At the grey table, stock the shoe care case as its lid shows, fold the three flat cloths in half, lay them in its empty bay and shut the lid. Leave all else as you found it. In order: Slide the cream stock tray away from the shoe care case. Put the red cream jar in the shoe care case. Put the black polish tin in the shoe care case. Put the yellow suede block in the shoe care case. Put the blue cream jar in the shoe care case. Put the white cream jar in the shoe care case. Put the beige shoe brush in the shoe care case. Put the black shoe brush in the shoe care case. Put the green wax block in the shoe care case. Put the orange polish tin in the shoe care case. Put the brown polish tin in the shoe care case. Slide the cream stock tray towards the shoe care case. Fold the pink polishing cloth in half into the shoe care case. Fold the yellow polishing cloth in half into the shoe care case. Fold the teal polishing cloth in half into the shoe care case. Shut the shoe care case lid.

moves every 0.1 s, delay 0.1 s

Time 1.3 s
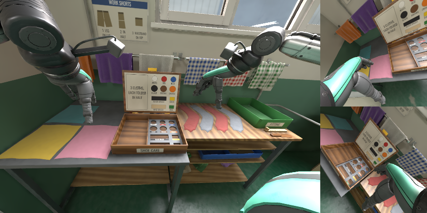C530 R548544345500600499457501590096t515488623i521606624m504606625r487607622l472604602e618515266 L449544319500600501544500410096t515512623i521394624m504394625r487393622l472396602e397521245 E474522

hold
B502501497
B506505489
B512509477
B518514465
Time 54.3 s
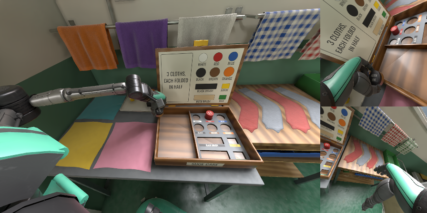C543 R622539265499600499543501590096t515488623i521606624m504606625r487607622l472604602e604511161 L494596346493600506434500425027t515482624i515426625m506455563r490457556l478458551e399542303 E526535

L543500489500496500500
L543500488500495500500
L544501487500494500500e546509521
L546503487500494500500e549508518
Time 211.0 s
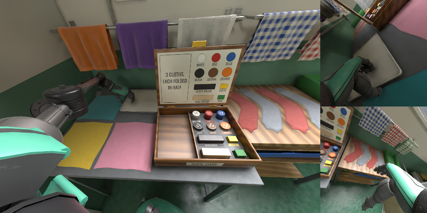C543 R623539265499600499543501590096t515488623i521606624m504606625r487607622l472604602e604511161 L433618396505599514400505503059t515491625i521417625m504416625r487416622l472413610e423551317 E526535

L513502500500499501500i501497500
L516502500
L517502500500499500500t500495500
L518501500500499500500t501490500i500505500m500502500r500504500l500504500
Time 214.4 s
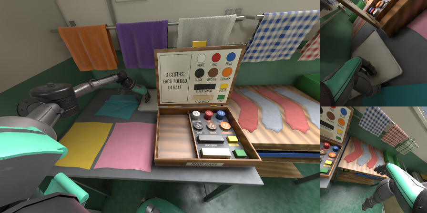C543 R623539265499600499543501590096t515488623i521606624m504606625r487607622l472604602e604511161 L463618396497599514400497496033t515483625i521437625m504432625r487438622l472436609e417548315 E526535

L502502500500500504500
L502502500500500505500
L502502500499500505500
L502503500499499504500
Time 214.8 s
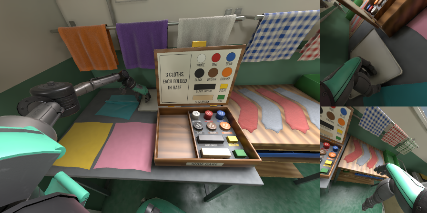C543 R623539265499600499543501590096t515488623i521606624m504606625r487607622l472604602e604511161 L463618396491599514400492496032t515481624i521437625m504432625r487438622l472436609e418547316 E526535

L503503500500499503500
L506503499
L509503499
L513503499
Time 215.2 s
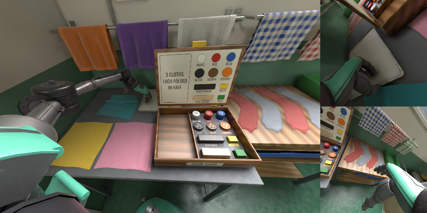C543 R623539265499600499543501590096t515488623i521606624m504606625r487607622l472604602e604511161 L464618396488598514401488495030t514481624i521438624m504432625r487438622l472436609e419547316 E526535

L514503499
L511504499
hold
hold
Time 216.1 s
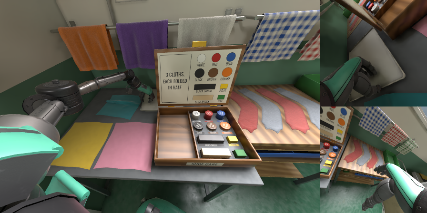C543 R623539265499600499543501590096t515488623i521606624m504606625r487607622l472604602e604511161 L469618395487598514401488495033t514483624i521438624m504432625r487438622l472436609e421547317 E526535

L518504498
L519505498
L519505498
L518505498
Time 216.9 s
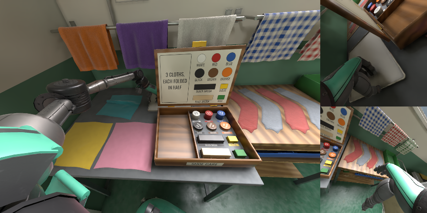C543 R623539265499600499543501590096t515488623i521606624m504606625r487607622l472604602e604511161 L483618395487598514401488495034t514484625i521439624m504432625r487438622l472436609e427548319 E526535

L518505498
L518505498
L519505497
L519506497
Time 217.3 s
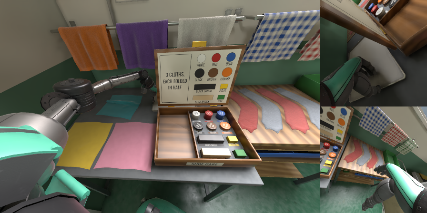C543 R623539265499600499543501590096t515488623i521606624m504606625r487607622l472604602e604511161 L489618394487598514401488495034t514484625i521439624m504432625r487438622l472436609e430548320 E526535

L519506498
L519505498
L517505498
L514506498
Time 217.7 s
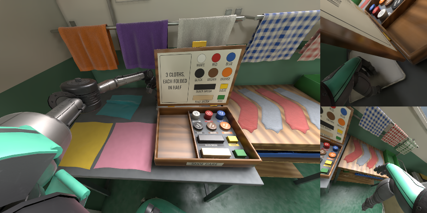C543 R623539265499600499543501590096t515488623i521606624m504606625r487607622l472604602e604511161 L497618393487598514401488495034t514485625i521439624m504432625r487438622l472436609e435548321 E526535

L509505498
hold
L503505499
hold
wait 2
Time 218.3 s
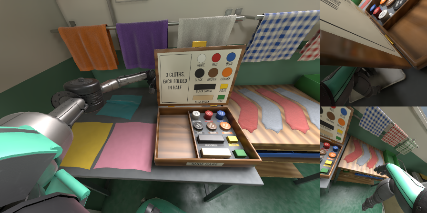C543 R623539265499600499543501590096t515488623i521606624m504606625r487607622l472604602e604511161 L499618393487598514401488495034t514485625i521439624m504432625r487438622l472436609e437549321 E526535

R498501502500498500500 L502502499
R495503504500496500500r500499500l500499501 L501499499
R490505505500494500500t500506502i500497501m500498500 L499496499
R487506505500493500500t500502501i500498501r500498500 L497492499
R484506505500492500500t500507502i500496501m500498500 L495491499t500497500i500494500m500496500r500490500l500490500
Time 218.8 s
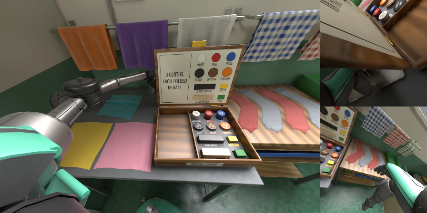C543 R620540266499600499539501592096t515489623i521605624m504606625r487606622l472603603e605512161 L499617393487598514401488495032t515480624i521435625m504432625r487438622l472436609e436548321 E526535

R483506505500492500500t500499500i500499500m500498500r500498500l500499501 L493493498499501500500t500505500i500488500m500490500r500486500l501487500
R482506506500492500500 L489495499t500512500i500484500m500485500r500481500l500482500
R482507506501492500500t500499500i500502499m500498500r500498500 L487496500499501499500t500513500i500486500m500487500r500485500l500485500
R481507506501492500500t500506501l500499500 L484497500t500509500
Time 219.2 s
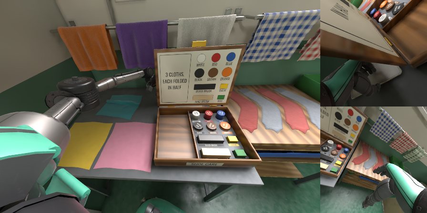C543 R613543268500600499528501596095t515492624i521599626m504603625r488604622l472602604e607514162 L496614392488598513401488496043t515482624i521424625m504423625r487425622l472423610e433547321 E526535

R480507506500492500500t500502500i500504499m500498500r500498500l500499500 L481497499
R479508506500492500500t500505501i500503499m500498500 L479498498499500499500
R478509506500492500500t500513502i500497500m500495500r500498500 L478498499
R478508506500492500500t500499500i500500499m500498500 L476498499499501499500
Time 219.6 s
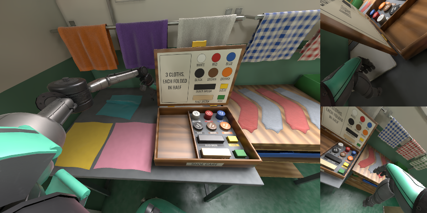C543 R605546271500600500516500599091t515495625i521600626m504601625r488602622l473597606e609517164 L488613392489599513401490497060t515491624i521416625m504416625r487416622l472413610e427547319 E526535

R477508506501492500500t500504500i500500501m500498500r500498500l499502499 L476498499
R476509506501491500500t500493498i500502499 L476499498499501500500
R476509506500492500500t500502500i500498500m500498500r500498500l499501499 L477498498
R475510506500492500500t500496499i500499500m500499500 L478498498499500499500e488496496
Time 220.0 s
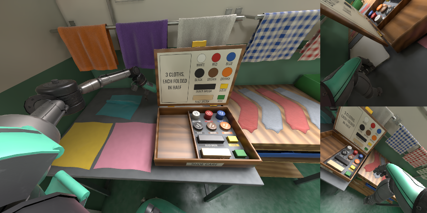C543 R595550274500600501504499600084t515500625i521599626m504599625r488600622l473597606e612520168 L478612391490599512400490498060t515491624i521416625m504416625r487415622l472413610e421547317 E526535

R475510506500492500500t500505500i500498500m500498500r500498500 L480499497
R474509507500492500500t500513501i500494501m500496500 L482498497499501499500
R474509507501492500500t500499500i500501500m500499500r500498500l500502499 L485498496
R473509507501491500500t500505500i500497500m500497500r500498500 L488498495498501499500
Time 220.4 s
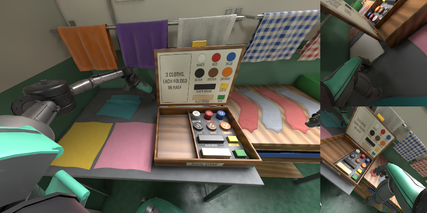C543 R584554276500600501492499600078t515503625i521595626m504596625r488598622l473595607e619539181 L470611390492599511400492499060t515491624i521416625m504416625r487415622l472413610e416546315 E526535

R472510506500492500500t500493499i500501499m500499500r500498500l500501500 L488497493
R471510506500492500500t500500499i500501500r500498500 L489496490498501499500
R471510506500491500500t500509500i500496501m500495500r500498500l499501500 L489497488
R471511506500489500500t500499500i500499500m500499500 L490497485498501499500
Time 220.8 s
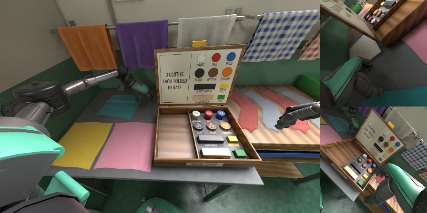C543 R572558279500600501480499598078t515502625i521595626m504594625r488596622l473595607e620550193 L465610387493599509400493500060t515491624i521416625m504416625r487415622l472413610e411545312 E526535

R470511507500488500500t500507500i500494500m500497500r500498500l500499501 L490497483
R468511507500487500500t500494499i500500499m500501500 L490496482499501498500
R466511507500487500500t500497499i500501499m500499500r500497500l500498501 L490496481498501498500
R464512507500487500500i500500499 L491497479
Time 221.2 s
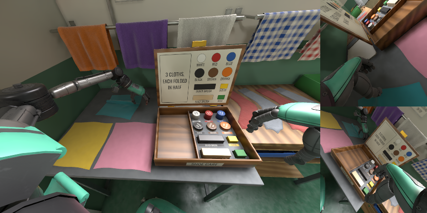C543 R559563282500600501463499593069t515507625i521590626m504591625r488593622l472594607e618557205 L461609380495600507400495502060t515491624i521416625m504416625r487415622l472413610e404544307 E526535

R463513508500487500500t500499500m500498500r500497500l500498501 L492497479498501499500
R462513507501486501500t500504500i500498500m500499500 L493497480498501498500
R460513507501486501500t501511500i500496501m500497500r500498500l500498501 L494498480
R459514508500487500500t500503500m500499500 L494498480498501499500
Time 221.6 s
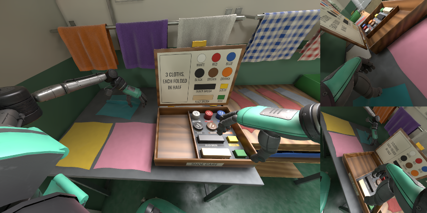C543 R543569285499600501446499584072t515504624i521590625m504590625r488590621l472592608e614563219 L457608371497600505400497503060t515491624i521416625m504416625r487415622l472413610e397542301 E526535

R459514508500487500500t500510500i500492500m500496500r500498500l500498501 L495498482498501499500
R459514508500487500500t500496500i500499500m500498500 L497499485498501499500
R459514507500486501500t500498500m500498500r500497500l500498500 L498500486499501499500
R459515507500486501500i500502500m500499500l500499500 L499500486
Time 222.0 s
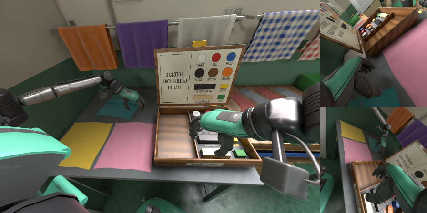C543 R526575289499600500430499572059t515512625i521584626m504587625r488588621l472590609e606568234 L455607363498600503400498505060t515491624i521416625m504416625r487415622l472413610e393540297 E526535

R459515507501487500500t500499500i500499500m500498500r500497500l500499500 L499500486
R459515507501487500500t500507500i500498500l500501499 L499500487499500499500
R460515507500487500500t500501500i500499500m500498500l499503499 L498501488
R461515507500487501500t500505500i500498500l499502499 L499501488
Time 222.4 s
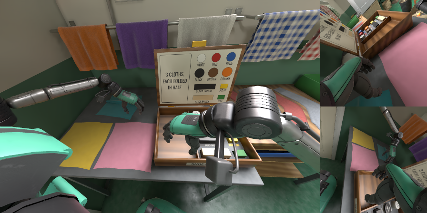C543 R508581292499600500417499556061t515509625i521585626m504585625r488585621l473585610e595571245 L455607358499600502400499505060t515491624i521416625m504416625r487415622l472413610e389539293 E526535

R461515507501488501500t500497500i500499500 L500501488499501500500
R460516507501489501500t500498500l500498500 L500502488
R459516508500489500500 L499502488
R458516508500489500500l499504498 L499502488500500499500
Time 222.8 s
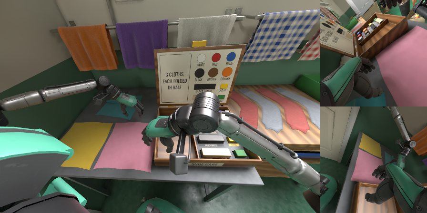C543 R491588295499600500408499540059t515510625i521584626m504584625r488585621l473582611e584573254 L455608353500600501400500506060t515491624i521416625m504416625r487415622l472413610e387538290 E526535

R458517508500489501500 L500502489
R460517507501489501500 L500503489
R465516506501490501500l499505498e474495512 L500503490499500500500
R479510503500494501500e486494509 L500502494
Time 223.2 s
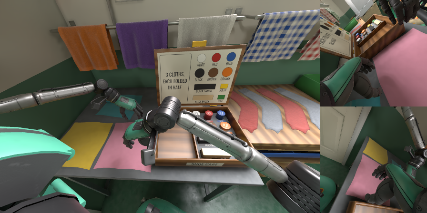C543 R473595298499600500403499524060t515510625i521584626m504584625r488585621l473583611e569574260 L455609348501600501400500506060t515491624i521416625m504416625r487415622l472413610e386537287 E526535

R493503501500498501500
hold
hold
R501500500
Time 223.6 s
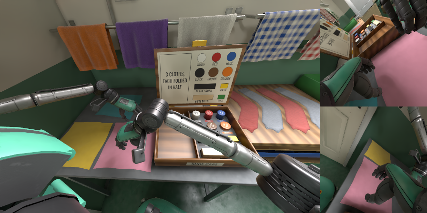C543 R467598298498600500402498519060t515510625i521584626m504584625r488585621l473583611e566572263 L454610346501600501400500506060t515491624i521416625m504416625r487415622l472413610e385536286 E526535

hold
R494504501500498500500e497494504 L500501498
R483511502500493500500e490486510 L501502494
R476516503500492500500e485483512 L501503491500501499500
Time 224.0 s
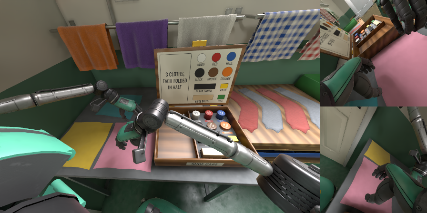C543 R466599299498600500402498518060t515510625i521584626m504584625r488585621l473583611e565572263 L455610346501600501400500506060t515491624i521416625m504416625r487415622l472413610e385536286 E526535

R477518502500494500500e485486510 L501504491
R481519501500496500500e487489508 L501505491
R484520501e488494505 L502505491499500500500
R488517501500499500500 L502504493
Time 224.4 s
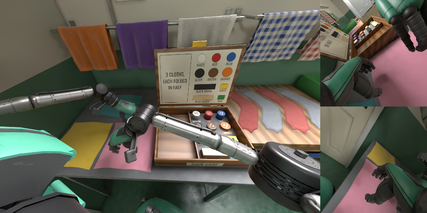C543 R457606300499600500400499508060t515510625i521584626m504584625r488585621l473583611e559566268 L455612342501600501400501507060t515491624i521416625m504416625r487415622l472413610e385536285 E526535

R492513500500499500500 L501503495
R496508500 L501502496
L501501498
R500500500
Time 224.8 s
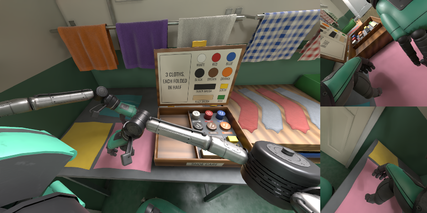C543 R453612300499600500400499507060t515510625i521584626m504584625r488585621l473583611e555566268 L456613340501600500400501507060t515491624i521416625m504416625r487415622l472413610e384536284 E526535

hold
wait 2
R500501499 L500501500
R500503497 L500502499
R500505496 L499504498
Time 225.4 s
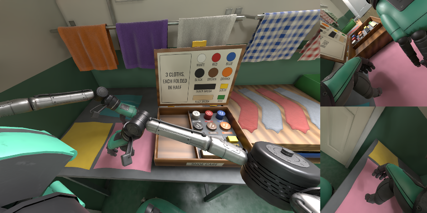C543 R453613300499600500400499507060t515510625i521584626m504584625r488585621l473583611e555566268 L456614340501600500400501507060t515491624i521416625m504416625r487415622l472413610e384536284 E526535

R499506496500499501500 L499504497
R499507495 L499505497
R499507495 L499505497500500499500
R499506496 L499504498
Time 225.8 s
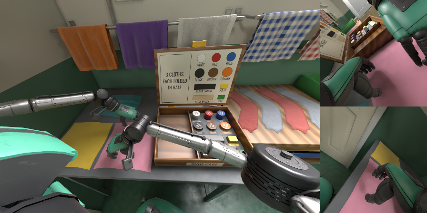C543 R453616298498600500400498506060t515510625i521584626m504584625r488585621l473583611e556568267 L455616339502600500400502507060t515491624i521416625m504416625r487415622l472413610e384536284 E526535

R500504497 L500503498
L500502499
hold
hold
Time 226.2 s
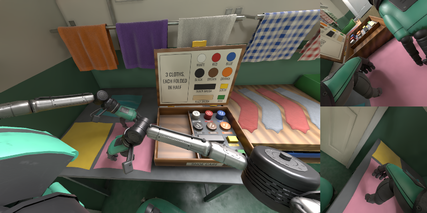C543 R453617297498600500400498506060t515510625i521584626m504584625r488585621l473583611e556569267 L455617338502600500400502507060t515491624i521416625m504416625r487415622l472413610e384536284 E526535

hold
R499500500
R499502500 L501501500
R500503500 L501502500
R501503500 L500503499
R500503500 L500503499
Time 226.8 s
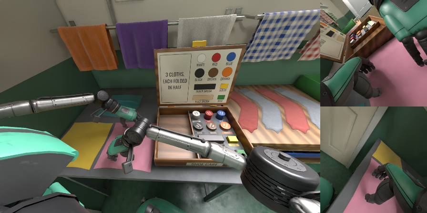C543 R453618297498600500400498506060t515510625i521584626m504584625r488585621l473583611e556569266 L455618338502600500400502507060t515491624i521416625m504416625r487415622l472413610e384536284 E526535

R500503500 L500502500
R500503500 L500502500
R500503500 L500502500
R500503499 L500502500
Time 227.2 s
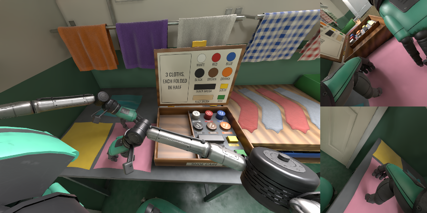C543 R453619297498600500400498506060t515510625i521584626m504584625r488585621l473583611e556570266 L455619338502600500400502507060t515491624i521416625m504416625r487415622l472413610e384536284 E526535

R500503499 L500503500
R500503500
hold
Lt501499500
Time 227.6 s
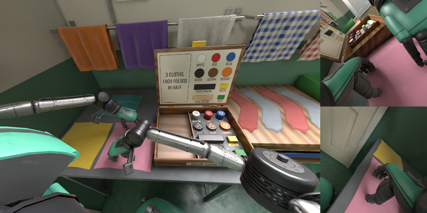C543 R452620297498600500400498506060t514509624i521584626m504584625r488585621l473583611e555570266 L455619339502600500400502507061t515491624i521416625m504416625r487415622l472413610e384537285 E526535

Lt501499501
hold
Rt501501500r500496500l499502498 Lt500496500i500501500m500501500r500505500l501505500
Rt501511500i500496500m500497500r500494500l499498498 Lt501487499i500506500m500503500r500506500l501506500
Rt502521498i500490499m500494499 L499502500t500499500i500501500m500501500r500502500l500502499
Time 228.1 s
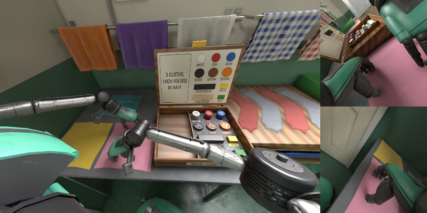C543 R452620297498600500400498506060t514509624i521584626m504584625r488584621l473584611e555570266 L455619339502600500400502507060t515491625i521416625m504416625r487416622l472414610e384537285 E526535

Rt502528496i500487499m500492499 Lt501488500i500506500m500504500r500503500l500503499
R500503500t502529495i500488498m500492499r500497500l500498500 Lt500499500i500501500m500502500r500499500l500499500
R499503500i500490498m500492499r500493500l500493500 Lt500492500i500504500r500504500l500504500
Rt500505499i500493499m500493500r500490500l500490500 Lt501482498i500507499m500503499r500504500
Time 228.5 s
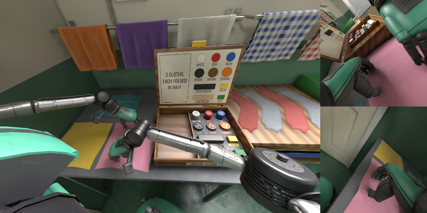C543 R452620297498600500400498506029t516531622i521573625m504577624r488579622l472581609e555570266 L455619339501600500400501507054t515490625i521421625m504419625r487421622l473419609e384536285 E526535

Rt500498501i500496500r500491500l500491500 Lt500498500i500501500m500501500r500501500l499500500
R501503500t499494503r500493500l500494500 Lt501488499i500505500m500504500r500504500l500503500
Rt499494502m500498500l500496500 Lt501484498i500508499m500506500r500505500l500505500
Rt499495502i500500501m500500501l500499500 L501502500t501484498i500508499
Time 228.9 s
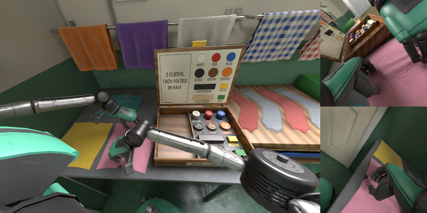C543 R452620297497600500400497506021t516534622i521569624m504570624r488568622l472570609e555570266 L455619339502600500400502507047t515485624i521424625m504421625r487423622l472421609e384536285 E526535

Rt499491502i500504501m500503501r499504500l500504500 Lt501488498i500505499m500504499r500505500l500505500
Rt499486502i500508501m500507501r499510500l500510500 Lt500495499i500502500m500504500r500506500l500506500
Rt499485502i500509501m500508501r500511500l500510500 L501502500t500499500r500506500l500506500
Rt499483501i500508500m500507500l500507500 L501502500t500502501i500500501
